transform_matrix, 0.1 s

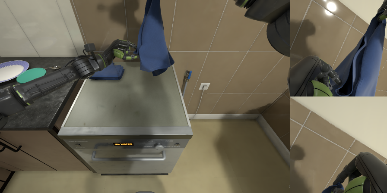R 679 -26 468, 62 1 -78, 77 -20 61, 0, tips 14 38 123, 17 52 124, 7 45 63, -10 43 56, -22 42 51. L 630 43 260, 17 -95 -26, -91 -5 -41, 15, tips 15 -25 124, 16 -67 125, 6 -43 75, -10 -40 66, -21 -39 60. Base. Head 0 46. Camera 105 1 528, 69 0 -72, 0 -100 0
right matrix: 0.152 0.766 0.625 0.679 0.979 -0.202 0.008 -0.026 0.133 0.611 -0.781 0.468; gripper: 0.000; thumb: 0.014 0.038 0.123; index: 0.017 0.052 0.124; middle: 0.007 0.045 0.063; ring: -0.010 0.043 0.056; little: -0.022 0.042 0.051
left matrix: -0.372 -0.912 0.171 0.630 -0.310 -0.051 -0.949 0.043 0.875 -0.406 -0.264 0.260; gripper: 0.015; thumb: 0.015 -0.025 0.124; index: 0.016 -0.067 0.125; middle: 0.006 -0.043 0.075; ring: -0.010 -0.040 0.066; little: -0.021 -0.039 0.060
base: 0.000 0.000 0.000
head: 0.000 0.801

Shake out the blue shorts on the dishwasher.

right matrix: 0.153 0.765 0.625 0.679 0.979 -0.202 0.008 -0.026 0.132 0.611 -0.781 0.468; thumb: 0.020 0.074 0.104; index: 0.024 0.020 0.104; ring: -0.010 0.042 0.056; little: -0.021 0.041 0.052
left matrix: -0.372 -0.912 0.171 0.631 -0.310 -0.051 -0.949 0.043 0.875 -0.406 -0.264 0.261; gripper: 0.009; thumb: 0.015 -0.029 0.124; index: 0.016 -0.062 0.125; ring: -0.010 -0.040 0.067
